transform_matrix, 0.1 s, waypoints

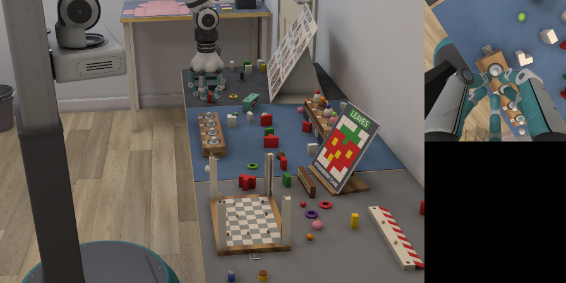R 430 -37 108, 0 0 -100, -7 -100 0, 30, tips 0 -23 147, 22 -7 147, 14 19 147, -13 18 147, -21 -7 147. Base. Camera -126 -1696 756, 29 86 -42, 94 -33 -3
matrix: 0.998 -0.070 0.002 0.430 -0.070 -0.998 0.005 -0.037 0.001 -0.005 -1.000 0.108; gripper: 0.030; thumb: 0.000 -0.023 0.147; index: 0.022 -0.007 0.147; middle: 0.014 0.019 0.147; ring: -0.013 0.018 0.147; little: -0.021 -0.007 0.147
base: 0.000 0.000 0.000

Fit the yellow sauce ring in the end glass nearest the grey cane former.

matrix: 0.998 -0.061 0.003 0.430 -0.061 -0.998 0.002 -0.036 0.003 -0.002 -1.000 0.107; gripper: 0.031; thumb: 0.000 -0.025 0.148; index: 0.024 -0.008 0.148; middle: 0.015 0.020 0.148; ring: -0.014 0.019 0.148; little: -0.024 -0.008 0.148
